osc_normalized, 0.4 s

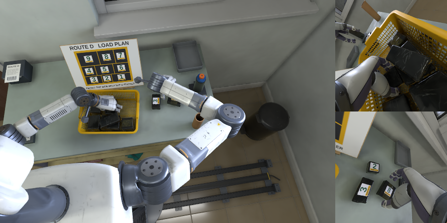R 512 -322 112, -20 -7 -98, 90 -41 -16, 74, tips 15 4 125, 24 93 126, 6 92 126, -10 40 65, -21 39 59. L 488 -16 23, 18 8 -98, 15 98 10, 57, tips 15 -9 125, 23 -80 126, 6 -80 126, -10 -40 66, -22 -39 60. Base. Camera 46 -255 1052, 35 -6 -93, -15 -99 1

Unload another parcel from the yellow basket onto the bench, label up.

[0.028, 0.205, 0.129, 0.374, 0.109, -0.045, -0.61, 0.000, -0.036, -0.003, 0.000, -0.002, -0.006, 0.000, 0.015, -0.001, -0.001, 0.000, 0.006, 0.000, 0.000, 0.000, 0.001, 0.008, 0.006, 0.000, 0.000, 0.000, 0.19, 0.012, -0.158, -0.022, -0.005, 0.051, -0.009, 0.000, 0.074, -0.017, 0.000, -0.003, -0.016, 0.005, 0.000, -0.017, 0.000, 0.000, 0.000]
